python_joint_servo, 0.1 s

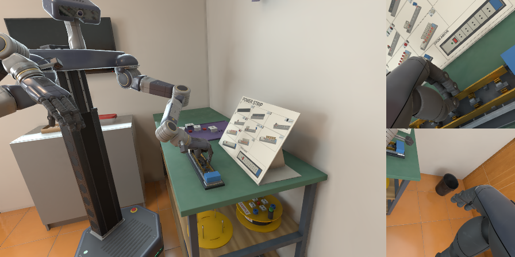R joints 85 81 -42 134 95 -100 35, 322 -261 312, 0 0 -100, 98 17 0, 96, tips 15 -12 123, 21 106 124, 4 106 125, -13 107 122, -28 104 102. L joints 11 70 -103 71 31 -101 114, 559 142 40, 6 27 -96, -64 -73 -25, 0, tips 15 -42 124, 24 -52 125, 7 -53 125, -10 -43 56, -22 -42 51. Torso joints 560. Base. Camera 911 -516 454, -50 80 -33, 86 51 -6
right.servo_j([1.484, 1.416, -0.738, 2.345, 1.650, -1.752, 0.612])
right.gripper.move(0.096)
right.move_thumb(0.015, -0.012, 0.123)
right.move_index(0.021, 0.106, 0.124)
right.move_middle(0.004, 0.106, 0.125)
right.move_ring(-0.013, 0.107, 0.122)
right.move_little(-0.028, 0.104, 0.102)
left.servo_j([0.185, 1.223, -1.793, 1.232, 0.547, -1.766, 1.998])
left.gripper.move(0.000)
left.move_thumb(0.015, -0.042, 0.124)
left.move_index(0.024, -0.052, 0.125)
left.move_middle(0.007, -0.053, 0.125)
left.move_ring(-0.010, -0.043, 0.056)
left.move_little(-0.022, -0.042, 0.051)
torso.move(0.560)
base.move(0.000, 0.000, 0.000)

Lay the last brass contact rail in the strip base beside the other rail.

right.servo_j([1.486, 1.411, -0.743, 2.348, 1.645, -1.750, 0.611])
left.servo_j([0.232, 1.233, -1.781, 1.266, 0.579, -1.719, 1.981])
left.move_thumb(0.022, -0.075, 0.105)
left.move_index(0.018, -0.032, 0.115)
left.move_middle(0.004, -0.030, 0.110)
left.move_ring(-0.010, -0.042, 0.056)
torso.move(0.561)
